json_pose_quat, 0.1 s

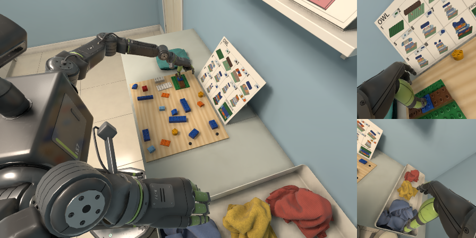R 369 -262 414, 0 0 -100, 100 0 0, 96, tips 15 -12 123, 21 106 124, 4 106 125, -13 107 122, -28 104 102. L 554 551 62, 15 1 -99, -98 -12 -15, 49, tips 14 -4 124, 15 -91 126, 7 -43 74, -10 -40 66, -21 -39 60. Base. Camera 377 -349 820, 7 59 -80, 99 -16 -3
{"right": {"position": [0.369, -0.262, 0.414], "rotation": [0.001, -0.707, -0.707, -0.001], "gripper": 0.096, "thumb": [0.015, -0.012, 0.123], "index": [0.021, 0.106, 0.124], "middle": [0.004, 0.106, 0.125], "ring": [-0.013, 0.107, 0.122], "little": [-0.028, 0.104, 0.102]}, "left": {"position": [0.554, 0.551, 0.062], "rotation": [0.055, -0.745, 0.662, -0.055], "gripper": 0.049, "thumb": [0.014, -0.004, 0.124], "index": [0.015, -0.091, 0.126], "middle": [0.007, -0.043, 0.074], "ring": [-0.010, -0.040, 0.066], "little": [-0.021, -0.039, 0.060]}, "base": [0.000, 0.000, 0.000]}

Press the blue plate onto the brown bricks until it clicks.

{"right": {"position": [0.371, -0.260, 0.414], "rotation": [0.001, -0.707, -0.707, 0.000]}, "left": {"position": [0.556, 0.552, 0.062], "rotation": [0.063, -0.744, 0.662, -0.062], "thumb": [0.018, -0.004, 0.125], "index": [0.015, -0.092, 0.125], "middle": [0.007, -0.044, 0.073], "ring": [-0.010, -0.040, 0.065]}}
